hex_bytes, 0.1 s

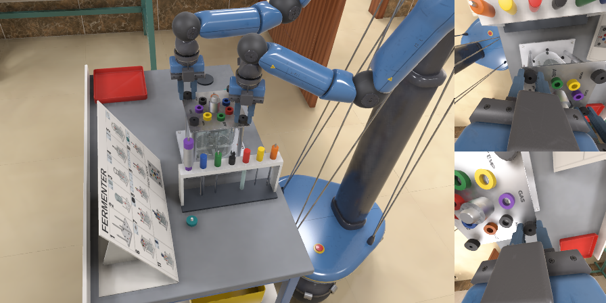R -69 759 972, 1 100 1, -98 1 -17, 26. L 98 757 875, 0 100 -1, -100 0 4, 26. Base. Camera 959, 5 72 70, 100 -7 0

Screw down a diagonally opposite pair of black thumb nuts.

8017FB8018017FEAA5FFF8008008008077F8A9EFFF800800800
